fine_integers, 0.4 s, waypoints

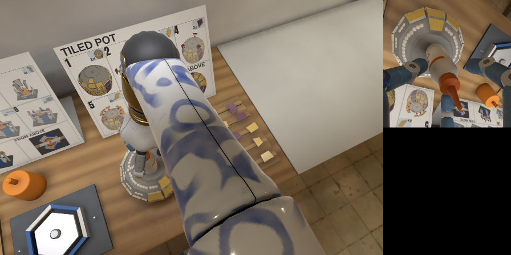R 512 47 236, -12 22 -97, 7 98 21, 54, tips 0 -35 147, 30 17 147, -30 18 146. Base. Camera 351 42 713, 34 -22 -91, -44 -89 5
51208,4689,23584,-784,-29968,-3284,5359,0,-3520,14674,2999,1739,14661,-2973,1754,14649,0,0,0

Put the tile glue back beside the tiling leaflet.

51248,4714,20397,-803,-29997,-3265,5435,0,-3546,14682,3043,1750,14670,-3011,1789,14659,0,0,0
